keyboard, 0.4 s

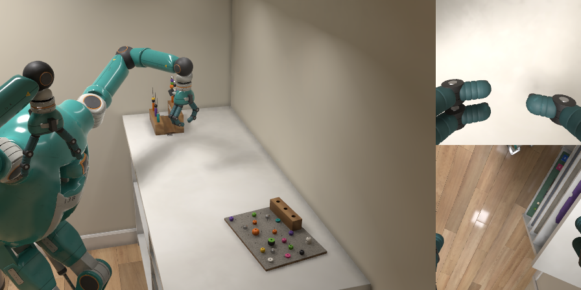R -433 606 1171, -1 100 0, 71 0 70, 126, tips 0 -75 146, 12 74 147, -12 74 147. L -128 781 1838, 0 100 0, 70 0 71, 31, tips 0 24 129, 12 -23 131, -12 -23 130. Base. Camera 1772, 0 43 90, 100 0 0

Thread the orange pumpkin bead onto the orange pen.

B 53 -64 0.1
